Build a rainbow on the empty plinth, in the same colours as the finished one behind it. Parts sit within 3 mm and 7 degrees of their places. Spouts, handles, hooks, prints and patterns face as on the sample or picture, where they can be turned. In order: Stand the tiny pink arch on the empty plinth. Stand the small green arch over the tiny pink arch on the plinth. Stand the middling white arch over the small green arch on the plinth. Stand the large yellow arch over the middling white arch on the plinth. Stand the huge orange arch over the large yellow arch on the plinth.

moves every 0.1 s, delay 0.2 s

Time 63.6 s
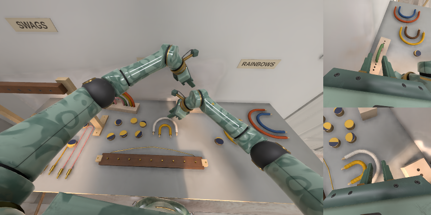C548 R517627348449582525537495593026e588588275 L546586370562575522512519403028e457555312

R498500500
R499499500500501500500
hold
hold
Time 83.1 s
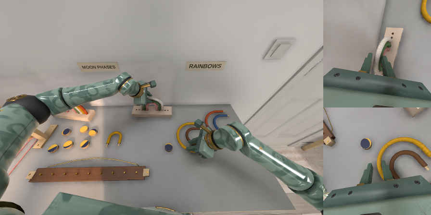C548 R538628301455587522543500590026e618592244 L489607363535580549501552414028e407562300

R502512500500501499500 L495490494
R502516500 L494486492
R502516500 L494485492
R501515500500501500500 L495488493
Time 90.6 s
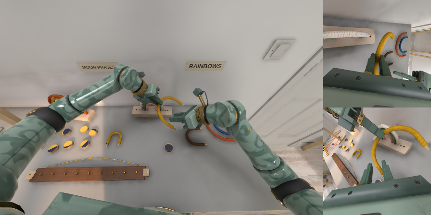C548 R520600322433563540565523572026e600600255 L502600346555581519582452467014e413574299

R548526504497506490500e523493484 L494497504513513506500
R549526505497507490500 L494498504513513507500
R549525505497507489500 L494497504513513507500
R549526504497506489500 L494497503513513507500
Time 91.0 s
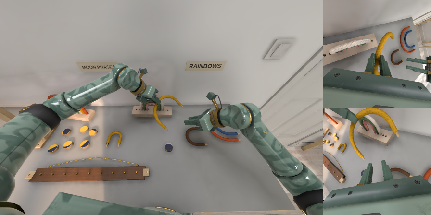C548 R540609323446573542573517566026e609597249 L500598348552582525577469444014e410570299

R549526504497506489500 L494497504513513507500
R548525505497507490500 L494498504512513508500
R546524505497507490500 L494497504512513508500
R539520503498505492500 L494497504512513509500
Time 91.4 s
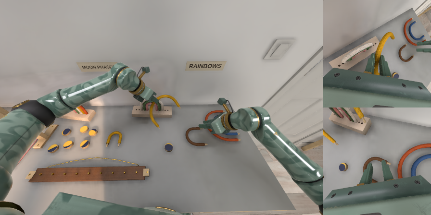C548 R561620325461582543581508558026e618592243 L497598349548582531566489426014e408567300

R528514502499504494500 L494497504512513509500
R516508501499502496500e500500497 L494497504511513509500
L494497504511513509500
R501500500 L494497504511513509500
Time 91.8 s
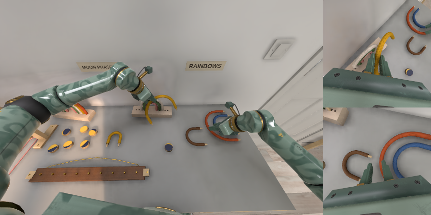C548 R575627327473586543585501552026e622589239 L495597351543582536550511414014e407563300

L494498504511513510500
L494497504511513510500
L494497504511513510500
L494497503510512510500
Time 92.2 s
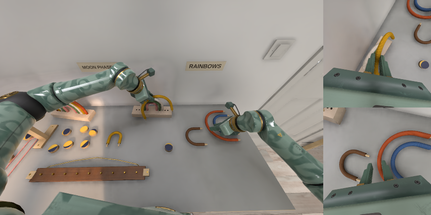C548 R576628327474587542585500552026e621590239 L492596353539582542530532410014e406559301

R500499499 L495497503509512510500
L496498503508510509500
L497498502506507506500
L498498501503504503500
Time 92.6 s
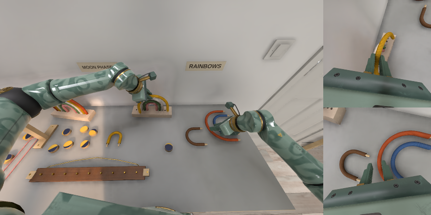C548 R576628327474587542585500552026e622590239 L490595355535581547508547412014e405556301

L499499500
hold
hold
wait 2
L499500502501500501500
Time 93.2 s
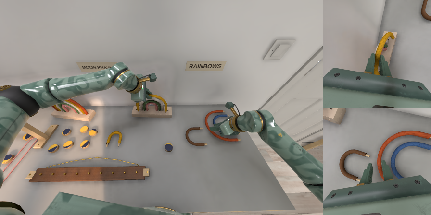C548 R576628327474587542585500552026e622590239 L489595355534581549502551414014e404555301

L497501506
L497502510
L497502513500499499500
L499503513
L500503511
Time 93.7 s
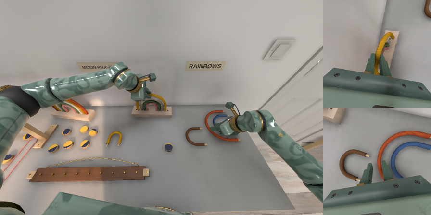C548 R576628327474587542585500552026e622590239 L489595358533581549501552414014e405555301

L500503506
L500503502
hold
hold
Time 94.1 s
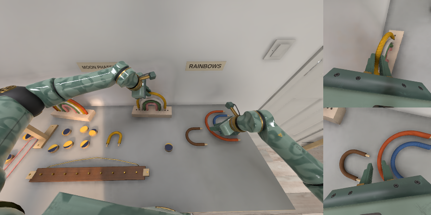C548 R576628327474587542585500552026e622590239 L488597363533580549502552414014e406556302

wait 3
L500500499
L500501499
L500503499
L500504500
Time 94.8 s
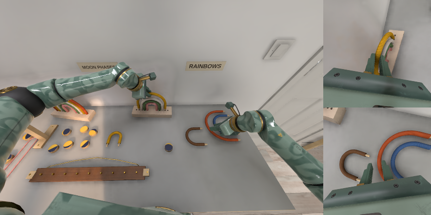C548 R576628327474587542585500552026e622590239 L488597363533580549502552414014e406556302

L500504500
L500504499
L500504499
L500504499
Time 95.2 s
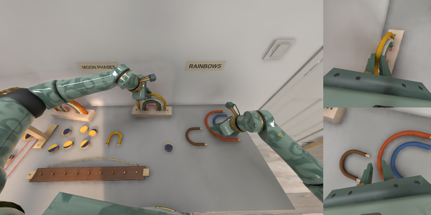C548 R576628327474587542585500552026e622590239 L488599363533580549502552414014e406557302

L499504500
L499504500
L500504500
L500503499
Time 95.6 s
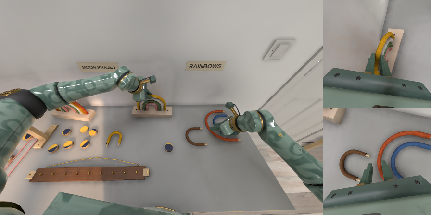C548 R576628327474587542585500552026e622590239 L488601363533580549502552414014e406558301

L500502499
L500502499500500501500
hold
L500500500500500500500
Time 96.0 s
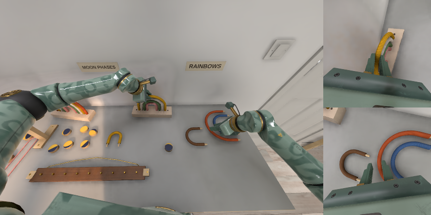C548 R576628327474587542585500552026e622590239 L488602363533580550503552415014e406559301

hold
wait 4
L500500499500500501514
hold
hold
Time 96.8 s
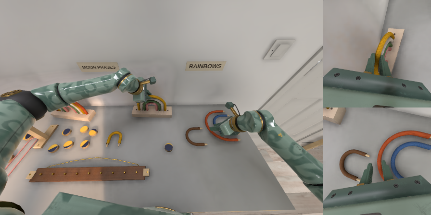C548 R576628327474587542585500552026e622590239 L488602363533580550503552415014e406559301

R500502500 L499497499
R501506499 L497493497
R502512499500501500500 L496489494
R503516499 L494486491
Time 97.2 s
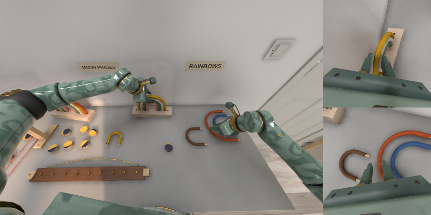C548 R576629327474587542585500552026e621590239 L488602362533580550502552415028e406558301

R502517500501501499500 L494486491
R501514500 L495488493
R500511499 L497493495
R500508499 L499497498
